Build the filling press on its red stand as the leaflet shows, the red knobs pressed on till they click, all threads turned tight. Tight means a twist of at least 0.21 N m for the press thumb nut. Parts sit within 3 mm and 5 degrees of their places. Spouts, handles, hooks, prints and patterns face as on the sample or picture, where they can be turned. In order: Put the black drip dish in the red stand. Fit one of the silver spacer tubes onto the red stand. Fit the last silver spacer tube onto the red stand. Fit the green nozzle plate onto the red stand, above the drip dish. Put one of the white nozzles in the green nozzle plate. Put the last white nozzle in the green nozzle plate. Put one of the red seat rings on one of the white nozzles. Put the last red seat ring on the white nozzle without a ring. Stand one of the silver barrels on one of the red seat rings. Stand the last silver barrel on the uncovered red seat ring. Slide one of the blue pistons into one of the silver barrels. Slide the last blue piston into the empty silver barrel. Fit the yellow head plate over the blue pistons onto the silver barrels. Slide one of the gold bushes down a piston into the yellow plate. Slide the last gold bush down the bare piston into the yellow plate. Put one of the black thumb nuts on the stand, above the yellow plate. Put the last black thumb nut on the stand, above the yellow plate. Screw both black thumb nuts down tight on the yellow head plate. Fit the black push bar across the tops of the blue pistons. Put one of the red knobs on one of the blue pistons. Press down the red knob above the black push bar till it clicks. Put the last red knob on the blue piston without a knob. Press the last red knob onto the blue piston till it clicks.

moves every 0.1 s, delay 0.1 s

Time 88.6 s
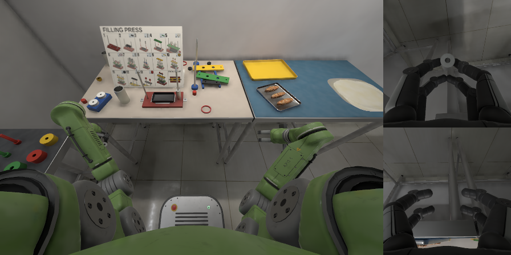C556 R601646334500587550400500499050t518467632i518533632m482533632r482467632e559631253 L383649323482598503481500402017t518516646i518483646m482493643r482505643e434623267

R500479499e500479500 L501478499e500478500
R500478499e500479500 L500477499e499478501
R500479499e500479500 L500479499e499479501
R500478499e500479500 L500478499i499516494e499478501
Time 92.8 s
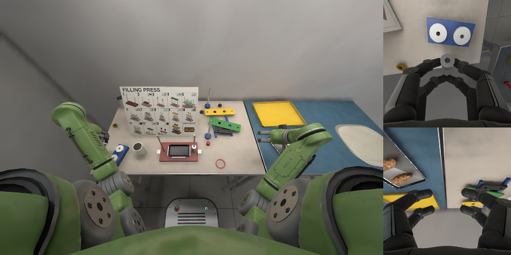C556 R601647333500587550400500499050t518467632i518533632m482533632r482467632e558632251 L384650322483599503481500402017t518516646i518483646m482493643r482505643e435624265

Li498516494
Li498516494
Li498516494
Li498516494
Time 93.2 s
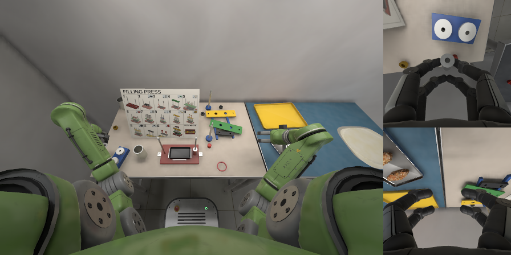C556 R601647334500587550400500499050t518467632i518533632m482533632r482467632e558632252 L383650323483598503481500402017t518516646i518483646m482493643r482505643e434625267

Li498516494
Li498516494
Li498516494
Li498516494
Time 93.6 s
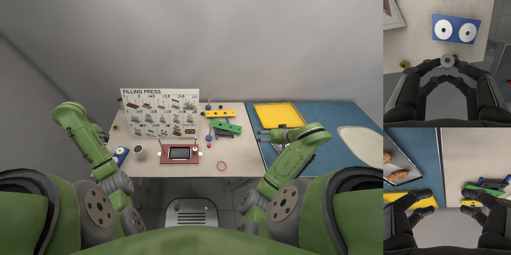C556 R601648334500587550400500499050t518467632i518533632m482533632r482467632e558632252 L384650323483598503481500402017t518516646i518483646m482493643r482505643e434625266

Li498516494
Li498516494
L501502506499498496500i498516494
L503506515498495490500i498516494
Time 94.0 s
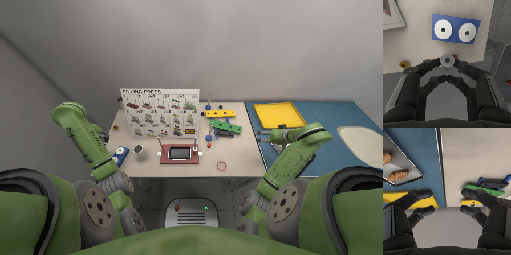C556 R601647334500587550400500499050t518467632i518533632m482533632r482467632e558632252 L384650324484599503482500402017t518516646i518483646m482493643r482505643e433624268

L501513525498491483500i498516494
L498521533499488476500i498516494
L495525533499487472500i498516494e461482532
Re500499500 L493524528500488470500i498516494e458483528
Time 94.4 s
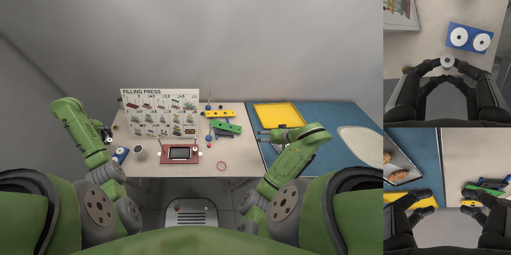C556 R601647334500587550400500499050t518467632i518533632m482533632r482467632e558632252 L384658336513599499496499400017t518516646i518483646m482493643r482505643e420616280

L493519520502489472500i498516494
L493514512504490476500i498516494e466489511
Re500498500 L495510505504491481500i498516494e474491505
L498508501503493486500i498516494
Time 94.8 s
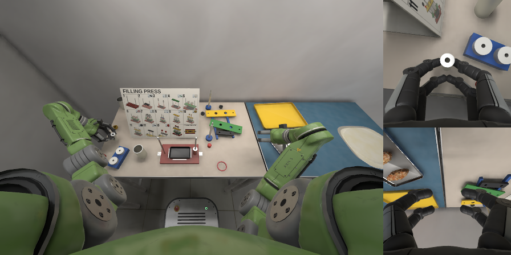C556 R601647334500587550400500499050t518467632i518533632m482533632r482467632e559631251 L383665344550586505511499401017t518516646i518483646m482493643r482505643e406610286

L499505499503496492500i498516494
Li498516494
Lt500490496i498513495m500503499r500497499
Lt500494498i498508498m500498501r500502501
